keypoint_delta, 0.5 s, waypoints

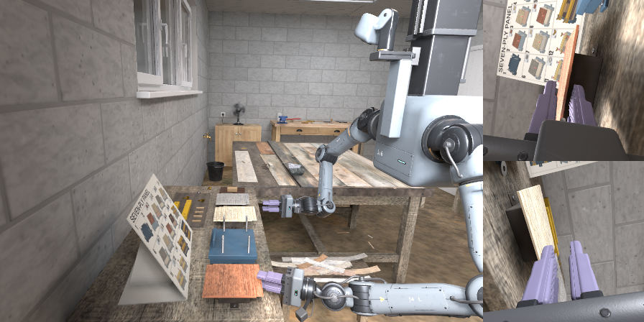R 122 511 1231, -100 0 -3, 0 -100 0, 18. L 74 551 755, -95 0 31, 0 100 0, 18. Base. Camera 597, 1 24 97, 100 -3 0

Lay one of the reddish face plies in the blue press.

R500500500 L500500500500482500499519500 B500500500
